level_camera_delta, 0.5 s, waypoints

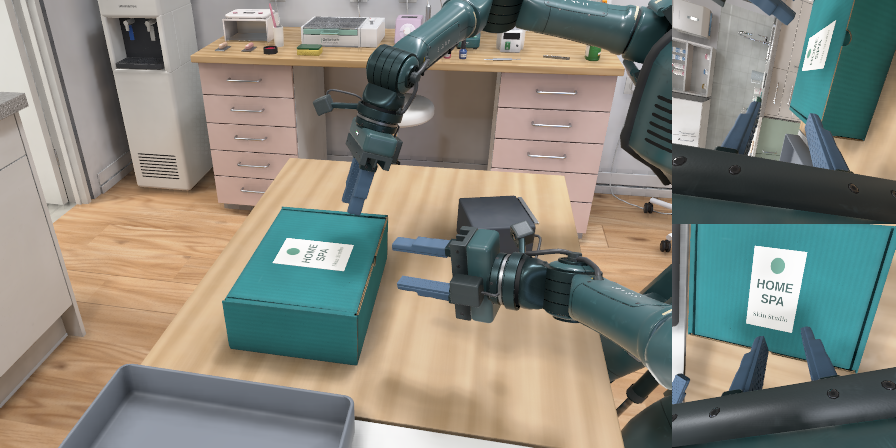R 12 442 841, -30 94 -16, -17 11 98, 38. L 78 448 668, -87 13 48, 13 99 -4, 50. Base. Camera 1411, -2 50 87, 100 3 0

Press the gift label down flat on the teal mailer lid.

R541468545504510493531 L500501500500500500500
